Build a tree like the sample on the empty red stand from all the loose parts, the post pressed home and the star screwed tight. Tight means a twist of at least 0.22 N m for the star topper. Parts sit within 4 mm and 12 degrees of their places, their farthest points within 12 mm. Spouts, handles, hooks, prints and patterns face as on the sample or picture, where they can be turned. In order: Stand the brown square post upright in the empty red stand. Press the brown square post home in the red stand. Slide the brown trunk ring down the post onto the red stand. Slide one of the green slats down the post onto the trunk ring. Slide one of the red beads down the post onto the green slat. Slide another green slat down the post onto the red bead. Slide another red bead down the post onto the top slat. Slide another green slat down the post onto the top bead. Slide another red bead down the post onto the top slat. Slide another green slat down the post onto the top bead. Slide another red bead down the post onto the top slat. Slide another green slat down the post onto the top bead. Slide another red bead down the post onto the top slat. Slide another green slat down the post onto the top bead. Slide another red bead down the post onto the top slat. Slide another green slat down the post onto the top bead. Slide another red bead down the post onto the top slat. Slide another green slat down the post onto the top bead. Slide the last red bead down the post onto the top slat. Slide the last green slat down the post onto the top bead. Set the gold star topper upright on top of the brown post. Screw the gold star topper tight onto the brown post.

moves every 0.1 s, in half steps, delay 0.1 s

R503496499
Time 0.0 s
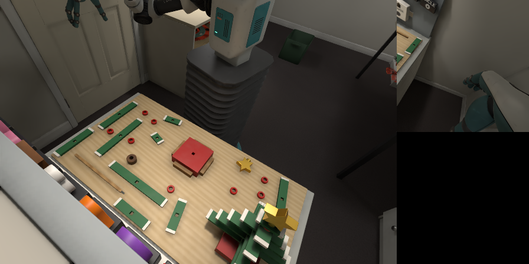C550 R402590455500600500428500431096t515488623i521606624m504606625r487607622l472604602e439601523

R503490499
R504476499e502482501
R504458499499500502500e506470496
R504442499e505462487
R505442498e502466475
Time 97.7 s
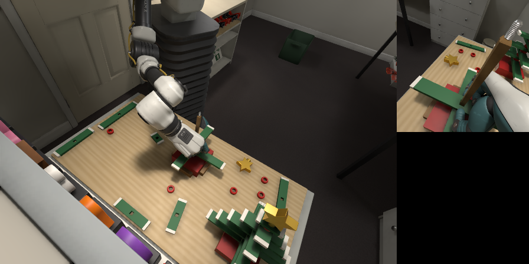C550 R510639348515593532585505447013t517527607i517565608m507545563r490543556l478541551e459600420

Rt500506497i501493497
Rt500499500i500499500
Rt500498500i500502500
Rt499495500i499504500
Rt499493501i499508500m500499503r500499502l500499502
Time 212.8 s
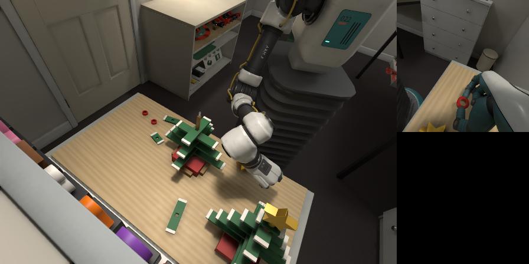C550 R564641328521593530584499446009t517529607i518563608m507544564r490541557l478541552e545617399

R415426501500498500500m500501499r500501499l500501499
R413426505
R413426507499500502500
R414426509r499502499
R414426514
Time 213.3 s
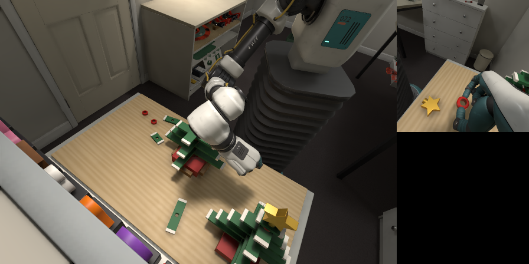C550 R541622328520593530584500446010t517529607i518563608m507545563r490542556l478542551e522602398

R413424518500502500500
R415424523498502499500
R418426528498502499500
R422430540
R429434551
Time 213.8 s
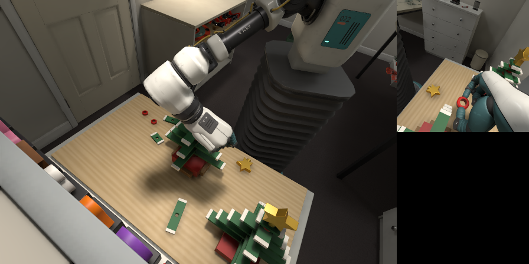C550 R519604333521594529583499445010t517529607i518563608m507545563r490543556l478542551e506584404

R444448556502500501500
R462464552504500499500
R480478537
hold
hold
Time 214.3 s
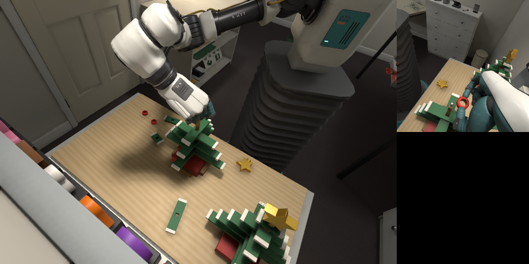C550 R507595345521593530583499445010t517529607i518563608m507545563r490543556l478542551e497572414

hold
R502498501
R503498503
R509500512
R515502518
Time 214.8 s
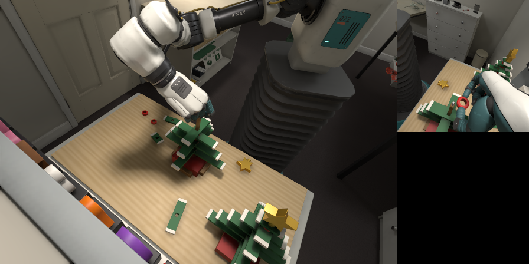C550 R508595345521593531583499445010t517529607i518563608m507545563r490543556l478542551e497572415

R517506519
R516512514
R510518508
R505520504
R502522501
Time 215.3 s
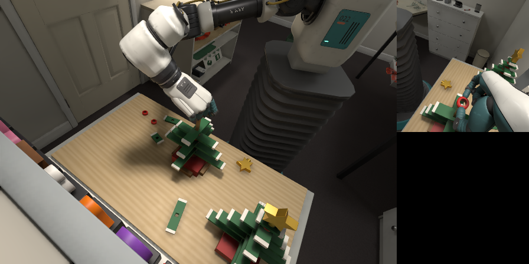C550 R510598348521593531583500445010t517529607i518563608m507545563r490543556l478542551e495568421

R502526501
R502534501
R502544501
R502552501
R502556501
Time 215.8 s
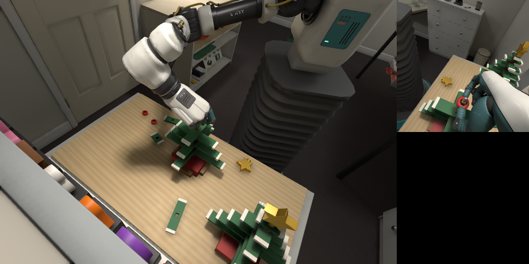C550 R510608348521593531583499445010t517529607i518563608m507545563r490543556l478542551e497574421

R502542501
R504526501
R502510501
hold
hold
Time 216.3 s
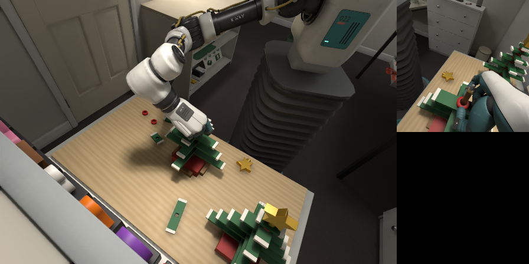C550 R510616348521593531583499445010t517529607i518563608m507545563r490543556l478542551e499578421

hold
Rt500503499i501495498
Rt500499500i500499500
Rt500498500i500502500
Rt500496500i500504500
Rt499490501i499511499m500499503r500499502l500499501
Rm500499507r501496504l500500503
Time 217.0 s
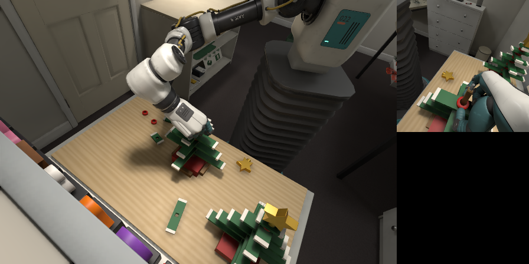C550 R510616348521593530583499445015t517526607i518567608m507545563r490543556l478542551e499578421

Rt499496499i499506499m500498507r500499505l500499504
Ri500501500m500500506r500499503l501497504
Rt500501499m500500505r500501504l501498505
R502496501
R496488492r500501503
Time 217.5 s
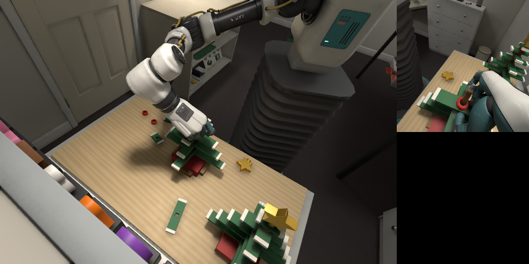C550 R510616348521593530583499445024t516520606i517574608m507543573r490541562l478539557e499578421

R487476478r500500502l500500502
R482470466502504501500
R484470462503510503500m500500501r500499501
R489476464507518505500r500499501
R498484470509528505500
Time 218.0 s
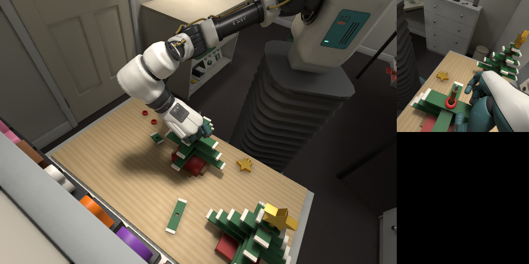C550 R506611341521593531581501441024t516520606i517574608m507543574r490541565l478539560e502582411

R505490474511536506500
R511494476511538506500
R513498477511538506500
R513500477509538505500
R511500476508538507500
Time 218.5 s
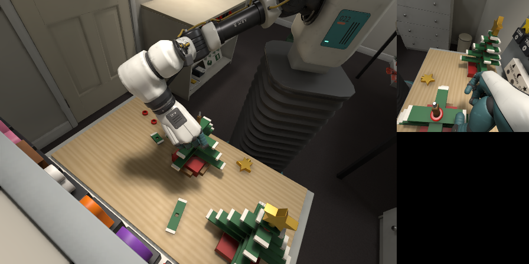C550 R508610334527591532559511420024t516520606i517574608m507543575r490540566l478539560e503583411

R513502477508538507500
R514504479509538505500
R512504479507540505500
R511504481507540505500
R511506483507540505500
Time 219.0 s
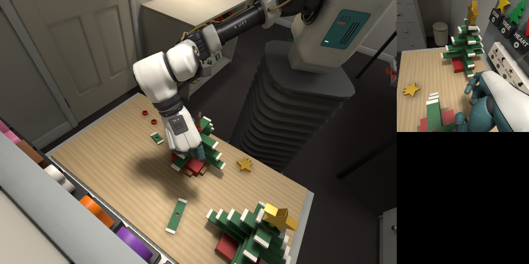C550 R510611328533590529528520406024t516520606i517574608m507543575r490540566l478539560e504586412

R511506483507538505500
R508506484504538506500
R508508484502538505500
R507510486503540503500
R506506489503532503500
